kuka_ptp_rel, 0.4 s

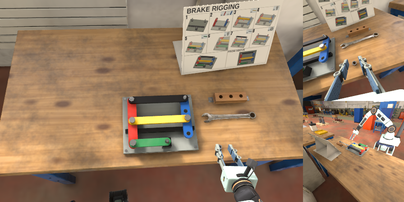R joints 92 50 -3 93 71 56 47, 198 -586 908, 74 -19 -64, -24 -97 0, 38. Torso joints 363. Base. Camera 76 -222 1812, 38 -14 -91, -23 -97 5

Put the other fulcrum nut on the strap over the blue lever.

PTP_REL {A1 -0.60, A2 3.07, A3 1.37, A4 -0.04, A5 3.18, A6 -3.06, A7 -2.84}
GRIP(31.5)
